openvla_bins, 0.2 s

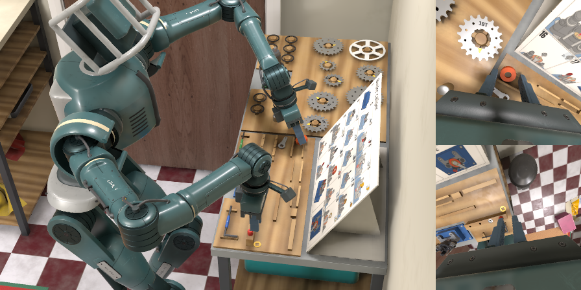R 92 187 1754, 5 74 67, -25 66 -71, 17. L 236 -29 2096, 37 74 56, 14 56 -82, 45. Base. Camera 1428, -5 -74 -67

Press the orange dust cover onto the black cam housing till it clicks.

128 128 128 128 128 128 40 130 132 131 128 128 128 104 128 128 128
